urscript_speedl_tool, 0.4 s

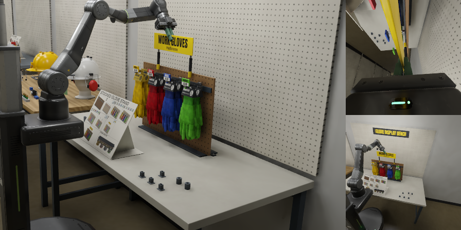R 0 144 2181, 37 77 -52, 82 0 58, 3. Base. Camera 718, 1 25 97, 100 -4 0

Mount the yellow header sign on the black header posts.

speedl(in_tool([0.006, 0.002, 0.014, 0.00, 0.00, 0.00]), a=5)
rq_move(255)
set_base([0.000, 0.000, 0.000])
